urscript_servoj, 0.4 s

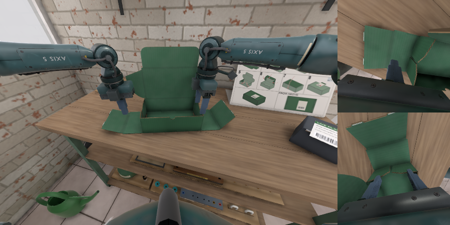R joints 115 28 -108 84 -67 87 -41, 505 -132 87, -1 0 -100, -100 -5 1, 71. L joints 119 39 -114 95 -67 81 -128, 484 180 71, 2 -5 -100, 3 -100 5, 0. Torso joints 261. Base. Head 0 38. Camera 114 0 352, 79 0 -61, 0 -100 0
servoj([2.0101, 0.4899, -1.8828, 1.4681, -1.1686, 1.5229, -0.7124]) # right
rq_move(91) # right
servoj([2.0772, 0.6736, -1.9843, 1.6502, -1.1657, 1.4173, -2.2361]) # left
rq_move(255) # left
set_torso([0.261])
set_base([0.000, 0.000, 0.0000])
set_head([-0.0016, 0.6634])

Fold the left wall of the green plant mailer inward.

servoj([1.9895, 0.4916, -1.8938, 1.4734, -1.1840, 1.4998, -0.7123]) # right
rq_move(98) # right
servoj([2.0621, 0.9053, -1.9950, 1.5762, -1.1360, 1.4301, -2.5155]) # left
set_torso([0.260])
set_base([0.000, 0.000, 0.0001])
